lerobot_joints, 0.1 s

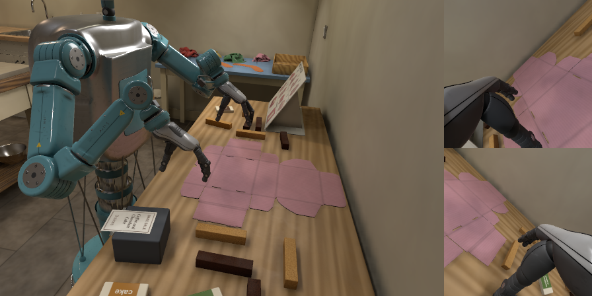R joints 17 40 -3 140 34 -103 32, 405 -285 161, 0 0 -100, 100 0 0, 96, tips 15 -12 123, 21 106 124, 4 106 125. L joints 55 20 -52 121 23 -110 60, 466 81 171, 0 0 -100, -100 0 0, 96, tips 15 12 123, 21 -106 124, 4 -99 125. Torso joints 323. Base. Camera 628 -916 576, -17 87 -46, 97 22 5
{"right_j1.pos": 16.7, "right_j2.pos": 39.7, "right_j3.pos": -2.6, "right_j4.pos": 140.4, "right_j5.pos": 34.3, "right_j6.pos": -103.1, "right_j7.pos": 31.9, "right_grip.pos": 100, "right_thumb_x.pos": 15.0, "right_thumb_y.pos": -12.0, "right_thumb_z.pos": 123.1, "right_index_x.pos": 21.2, "right_index_y.pos": 105.6, "right_index_z.pos": 124.3, "right_middle_x.pos": 4.0, "right_middle_y.pos": 106.3, "right_middle_z.pos": 125.3, "left_j1.pos": 54.8, "left_j2.pos": 20.4, "left_j3.pos": -52.0, "left_j4.pos": 121.1, "left_j5.pos": 22.9, "left_j6.pos": -110.3, "left_j7.pos": 60.1, "left_grip.pos": 100, "left_thumb_x.pos": 15.2, "left_thumb_y.pos": 12.0, "left_thumb_z.pos": 123.1, "left_index_x.pos": 20.7, "left_index_y.pos": -105.7, "left_index_z.pos": 124.2, "left_middle_x.pos": 4.1, "left_middle_y.pos": -99.2, "left_middle_z.pos": 125.4, "t1.pos": 322.9, "forward.pos": 0.0, "left.pos": 0.0, "turn_left.pos": 0.0}

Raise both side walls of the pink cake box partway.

{"right_j1.pos": 16.7, "right_j2.pos": 39.7, "right_j3.pos": -2.6, "right_j4.pos": 140.4, "right_j5.pos": 34.3, "right_j6.pos": -103.1, "right_j7.pos": 31.9, "right_grip.pos": 100, "right_thumb_x.pos": 15.0, "right_thumb_y.pos": -12.0, "right_thumb_z.pos": 123.1, "right_index_x.pos": 21.2, "right_index_y.pos": 105.6, "right_index_z.pos": 124.3, "right_middle_x.pos": 4.0, "right_middle_y.pos": 106.3, "right_middle_z.pos": 125.3, "left_j1.pos": 54.8, "left_j2.pos": 20.4, "left_j3.pos": -52.0, "left_j4.pos": 121.1, "left_j5.pos": 22.9, "left_j6.pos": -110.3, "left_j7.pos": 60.1, "left_grip.pos": 76, "left_thumb_x.pos": 15.2, "left_thumb_y.pos": 12.0, "left_thumb_z.pos": 123.1, "left_index_x.pos": 15.6, "left_index_y.pos": -105.7, "left_index_z.pos": 124.2, "left_middle_x.pos": 5.6, "left_middle_y.pos": -45.0, "left_middle_z.pos": 85.5, "t1.pos": 322.9, "forward.pos": 0.0, "left.pos": 0.0, "turn_left.pos": 0.0}
